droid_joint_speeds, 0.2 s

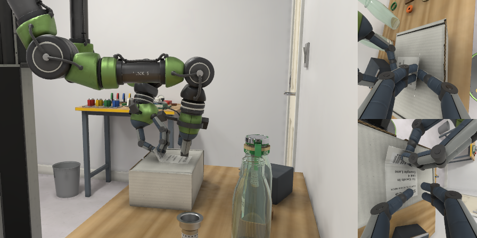R joints -17 19 72 3 -99 -88, 503 15 132, -28 63 -73, -10 74 67, 15, tips 0 -17 145, 12 15 147, -12 16 146. L joints -23 -10 104 22 -95 14, 430 6 123, 51 -39 -77, -84 -6 -53, 0, tips 0 6 144, 12 -6 146, -12 -7 146. Torso joints 776. Base. Camera 736 -912 362, -26 95 -16, 97 26 0

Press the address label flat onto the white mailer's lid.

[-0.01, 0.02, -0.18, 0.00, 0.16, 0.00, 0.88, 0.000, 0.000, 0.000, 0.000, 0.000, 0.000, 0.000, 0.000, 0.000, 0.00, 0.00, 0.00, 0.00, 0.00, 0.00, 1.00, 0.000, 0.000, 0.000, 0.000, 0.000, 0.000, 0.000, 0.000, 0.000, 0.000, 0.000, 0.000, 0.00]
